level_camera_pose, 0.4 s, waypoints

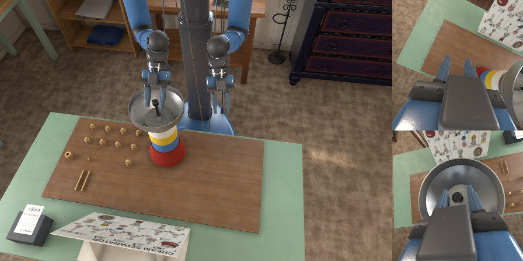R -184 818 653, -12 73 -67, -98 0 18, 45. L 61 835 635, 5 77 -64, -100 0 -7, 36. Base. Camera 1197, -3 84 55, 100 4 0
R454704413488573433402500518045 L515709409505577436400500493036 B500500500

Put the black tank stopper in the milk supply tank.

R454704413488573433402500517060
